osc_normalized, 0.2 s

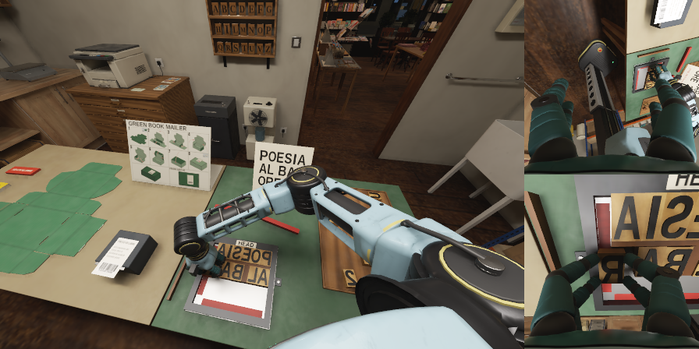R 377 41 40, 0 0 -100, -57 -82 1, 31, tips 19 -23 131, 19 24 131, -19 24 131, -19 -23 131. L 245 434 349, 0 -39 -92, 72 -64 27, 112, tips 19 66 131, 19 -66 131, -19 -66 131, -19 66 131. Base. Camera 127 -32 655, 65 -30 -70, -42 -91 0

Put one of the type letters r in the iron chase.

[0.021, -0.015, -0.019, 0.000, 0.000, 0.000, 0.72, 0.000, -0.033, 0.007, 0.000, 0.046, 0.016, 0.000, 0.044, 0.014, 0.000, -0.044, 0.012, 0.000, 0.000, 0.000, 0.000, 0.000, 0.000, -1.00, 0.000, 0.000, 0.000, 0.000, 0.000, 0.000, 0.000, 0.000, 0.000, 0.000, 0.000, 0.000, 0.000, 0.000, 0.000]
